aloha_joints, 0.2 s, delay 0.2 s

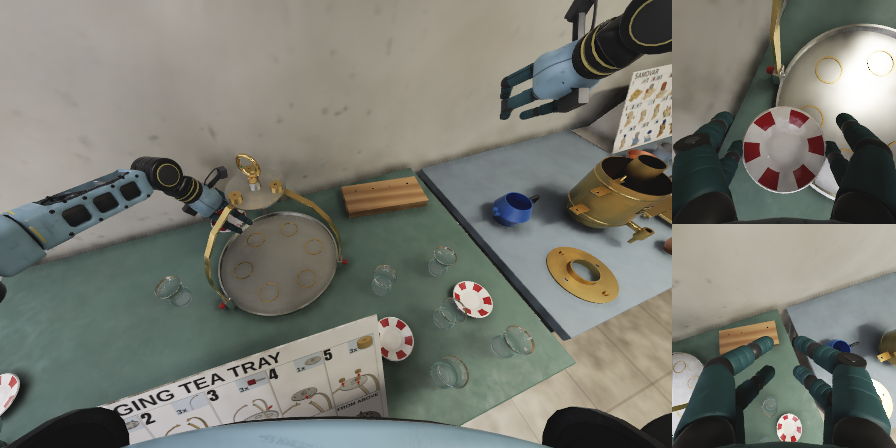R joints 133 67 -114 103 86 -68 127, 579 -331 409, 64 0 -77, 0 -100 0, 20, tips 19 -18 131, 19 18 131, -19 18 131, -19 -18 131. L joints 72 57 -87 81 94 -53 62, 580 290 99, 29 -31 -91, -73 -69 0, 108, tips 18 62 131, 19 -62 131, -19 -53 133, -19 54 133. Torso joints 681. Base. Head 0 52. Camera 129 0 634, 61 0 -79, 0 -100 0
[1.251, 1.002, -1.518, 1.407, 1.640, -0.933, 1.084, 0.96, 0.018, 0.062, 0.131, 0.019, -0.062, 0.131, -0.019, -0.053, 0.133, -0.019, 0.054, 0.133, 2.316, 1.162, -1.996, 1.795, 1.503, -1.192, 2.209, 0.18, 0.019, -0.018, 0.131, 0.019, 0.018, 0.131, -0.019, 0.018, 0.131, -0.019, -0.018, 0.131, 0.681, 0.000, 0.000, 0.000, -0.001, 0.909]

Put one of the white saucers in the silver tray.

[1.229, 0.904, -1.419, 1.102, 1.866, -1.230, 0.247, 0.97, 0.018, 0.062, 0.131, 0.019, -0.062, 0.131, -0.019, -0.037, 0.135, -0.019, 0.038, 0.135, 2.315, 1.162, -1.997, 1.794, 1.503, -1.191, 2.208, 0.18, 0.019, -0.019, 0.131, 0.019, 0.019, 0.131, -0.019, 0.018, 0.131, -0.019, -0.019, 0.131, 0.681, 0.000, 0.000, -0.001, -0.001, 0.909]
